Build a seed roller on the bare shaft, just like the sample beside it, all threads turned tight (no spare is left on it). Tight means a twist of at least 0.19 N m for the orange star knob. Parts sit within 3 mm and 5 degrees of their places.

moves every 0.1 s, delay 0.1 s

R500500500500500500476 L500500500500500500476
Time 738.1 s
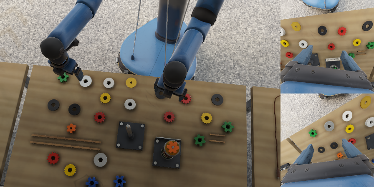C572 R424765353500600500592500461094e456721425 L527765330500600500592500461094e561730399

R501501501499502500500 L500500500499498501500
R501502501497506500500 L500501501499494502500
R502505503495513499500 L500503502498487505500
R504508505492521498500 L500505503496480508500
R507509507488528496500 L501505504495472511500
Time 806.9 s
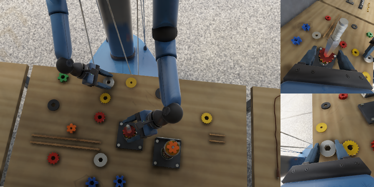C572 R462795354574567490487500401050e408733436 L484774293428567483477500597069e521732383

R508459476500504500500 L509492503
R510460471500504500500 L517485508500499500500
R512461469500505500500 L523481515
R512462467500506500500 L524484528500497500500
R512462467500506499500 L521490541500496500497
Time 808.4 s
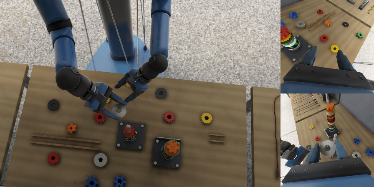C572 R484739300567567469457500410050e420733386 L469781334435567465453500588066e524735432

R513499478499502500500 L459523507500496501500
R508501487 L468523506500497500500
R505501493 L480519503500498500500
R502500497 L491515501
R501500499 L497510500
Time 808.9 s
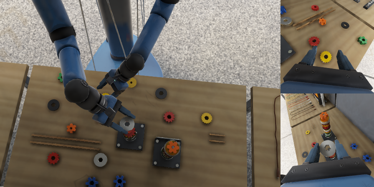C572 R488739292566567467456499410050e423731380 L454792337437567461448500585066e528735428

L499505500
L500502500500499500500
hold
L500500500500500500500
hold
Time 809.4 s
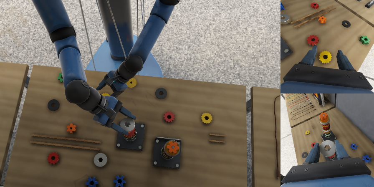C572 R488739292566567467456499410050e423731380 L454794337437567461448500585066e528735428

hold
R500504500
R500510500
R499516500
R499521500
R500521500
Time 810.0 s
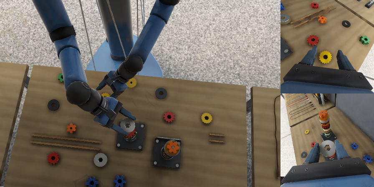C572 R488744292566567467456500410050e422732382 L454794337437567461448500585066e528735428

R500518500
R500518500
R500523500
R500528500 L500504500
R500533500 L499510500
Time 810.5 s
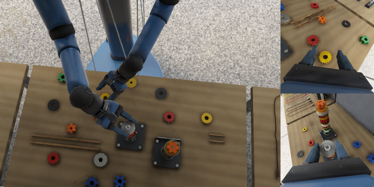C572 R488756292566567467456500410050e421733385 L454794337437567461448500585066e528735427

R500533500 L499517500
R500528500 L500522500500501500500
R500519500 L500519500
R500511500 L500512500
L500506500
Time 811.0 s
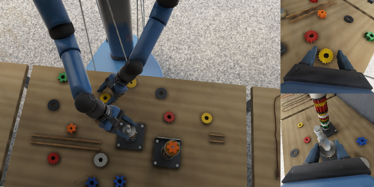C572 R488770292567567467456499410050e421733386 L454804337436567461448500586066e526736425

R500501500
hold
R500499500500500500519 L501499500500500500460
L500499500500500500460
L500500500500500500460
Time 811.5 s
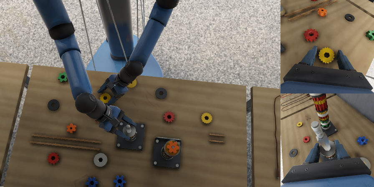C572 R488771292566567467456499410050e421733386 L454805336436567462448500586066e526736425

hold
L500500500500500500460
L500500501500500500490
L500500501500500500490
L500500500500500500490
hold
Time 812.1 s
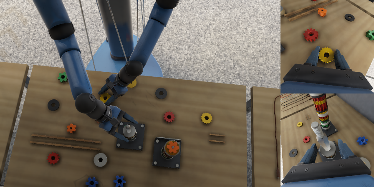C572 R488771292566567467456499410069e421733386 L454805336436567462448500586050e526736425

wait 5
R496496502500500500503
R491492505
R482487509
R472484513 L500499501
R461490517501501500500 L500494501
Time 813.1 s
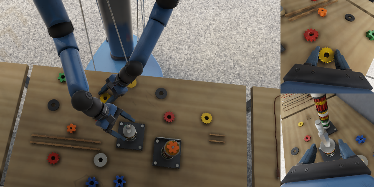C572 R482767295566567467456499410072e418735391 L454805336436567462448500586050e526736425

R454498519501502500500 L500487500
R452506519500502500500 L501477498
R452512519500502500500 L504467495
R452514519500503500500 L510460490500499500500
R452516518500503500500 L515456484
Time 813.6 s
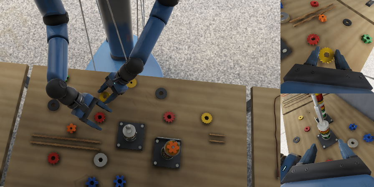C572 R457768305565567465452500412072e412737407 L455793335436567461448500586050e527735428

R452516518500503500500 L517455480
R453516518500503500500 L518456479
R452516518500503500500 L519457478500499500500
R452517518500503501500 L520458478
R452517519500503501500 L520458478500499500500
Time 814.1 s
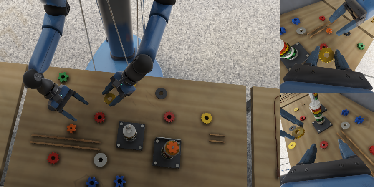C572 R428778317563566460447500415072e414737417 L467766323437567460447500585050e522736423

R452517519 L520458477
R452517518501502500500 L520458476
R454519517501503501500 L520460474500499500500
R459520515500502501500 L520463470
R466520512500501501500 L519469467
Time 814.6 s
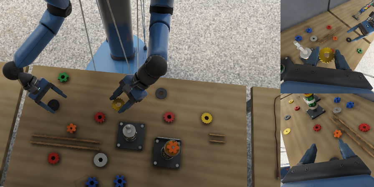C572 R403787327561566457443500418072e415737415 L478743309437567459446500584050e519737405

R479518507 L516480465
R490515503 L512491467500499500500
R497511501 L508498475
R499506501500501500500 L505501483
R500502501 L502501491
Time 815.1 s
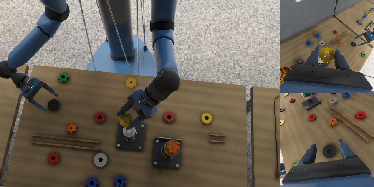C572 R397794328561567457442500418072e413737412 L484738293438567459445500584050e520734389

L501500496
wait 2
L500500500
hold
L500500500
hold
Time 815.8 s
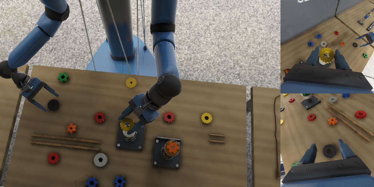C572 R397794329561567457442500418072e413737412 L484739292438567459445500583050e520734388

L500500500
L500503500
L499508500500501500500
L499515500
L500520500
L500520500
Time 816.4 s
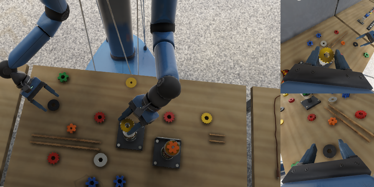C572 R397794329561567457442500418072e413737412 L484744292437567460446500584050e520734390

L500517500
L500516500
R500501500 L500518501
R499505500 L500525500
R499509499500502500500 L500530500
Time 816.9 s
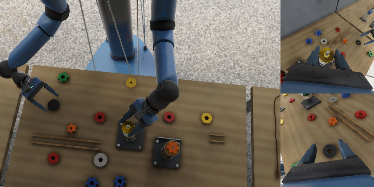C572 R397795329561567457442500418072e413737412 L484754292437567459446500584050e520735393

R499517499500503500500 L500529500
R500522500501503500500 L500524500
R499519500 L500516500
R499512500500501500500 L500509500
R499506500 L500504500
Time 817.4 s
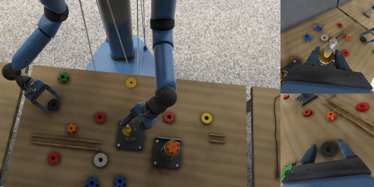C572 R396805328559567455439500421072e412737411 L484767292437567460446500584050e520735395

hold
R500500500
R500500500500500500460 L500499500500500500519
R500500500500500500460
R500500500500500500460 L500500500
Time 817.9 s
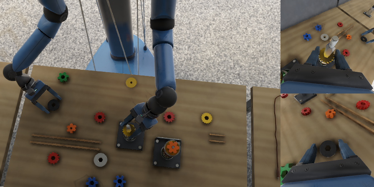C572 R396805328559567454439500421068e412737411 L484768292437567460446500584050e520735395

R500500500500500500460
R500500500500500500460
R500500500500500500490
R500500500500500500490
R500500500500500500490
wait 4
R500494500 L503496502
R501488499 L507492505
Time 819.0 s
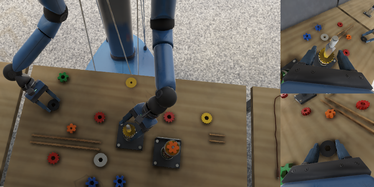C572 R396803328559567454439500421054e412737411 L485767292437567460446500584069e520736395

R504478498 L514488509
R509469497 L522487514500499500500
R520465494500499500500 L532496518500496500500
R530464489500498500500 L539508519500492500497
R536466487500498500500 L541518518500490500500
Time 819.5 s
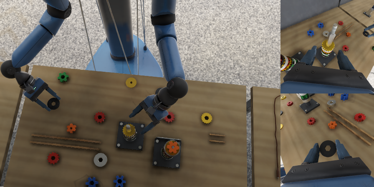C572 R405788325559567455440500420054e416737416 L499765300440567455440500580069e521737404

R538469486500498499500 L539525517500489500500
R538470485499498499500 L537529516500489500500
R539471484499497499500 L536531515500488499500
R539471484500497499500 L536531514501488499500
R539471484500498499500 L534532514501490500500
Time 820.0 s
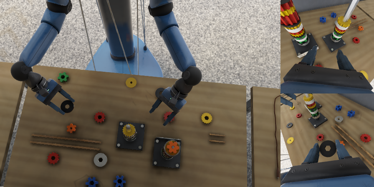C572 R428770316561567458443500418054e414737418 L522782310452567443423500564066e518737415

R540471485500498500500 L528529511500492500500
R540471485499497500500 L520526509500494499500
R539471484499497499500 L511520505500496499500
R539471484500497499500 L504514502
R539470485500497500500 L501508500
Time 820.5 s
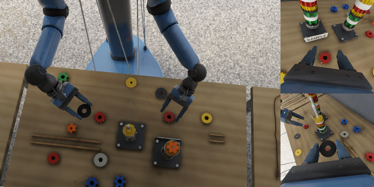C572 R448755308563567461447500415054e412737408 L529793313457567439419500558066e517737417

R539471485500497500500 L500504500
R540472485 L500502500
R541474484500498499500
R542478483500497499500
R542483483
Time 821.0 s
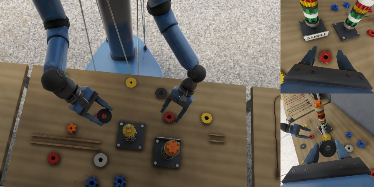C572 R473740298565567464452500412054e416735391 L529794313457567439419500558066e517737416

R539490484500499500500
R533496487499499500500
R523500491499499500500
R515501494
R508501496
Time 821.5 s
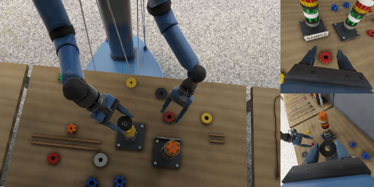C572 R487739293565567465453500412054e423732382 L529794313457567439419500558066e517737416

R503500498
R501500500
R500500500
hold
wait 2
R500505500
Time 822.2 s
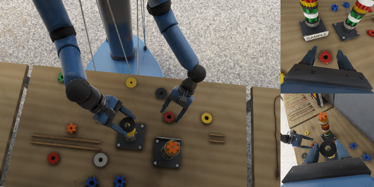C572 R488739292565567465453500412054e423731381 L529794313457567439419500558066e517737416

R500510500500499500500
R500517501
R499522501
R500521500
R500518500 L500500500
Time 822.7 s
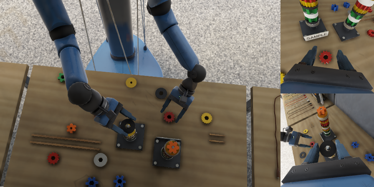C572 R488749292566567465454500411054e422732384 L529794313457567439419500558066e517737416

R500521501 L500504500
R500526500 L500510500
R500528500 L500517501
R500527500 L500522501
R500520501 L500519500
